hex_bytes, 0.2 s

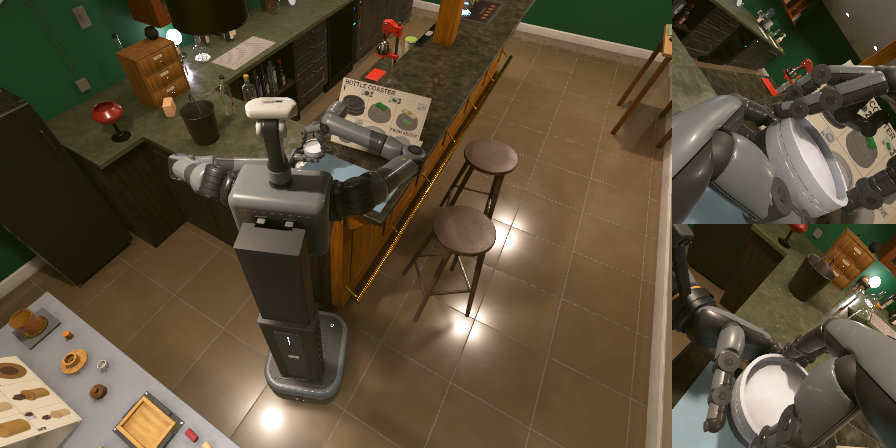R -98 992 1218, 0 100 0, -83 0 56, 86, tips 18 -2 124, 28 101 125, 6 101 125, -14 43 56. L -100 1035 1221, 98 0 18, 17 -11 -98, 71, tips 17 13 122, 29 -105 124, 6 -44 75, -13 -40 67. Base. Camera 1131, 0 78 62, 100 0 0

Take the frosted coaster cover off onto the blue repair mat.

8008008008008008004238008008008008008008008008008008008007FC7FC80080080080055E8007D280B7F2874813800800800800800800800800800
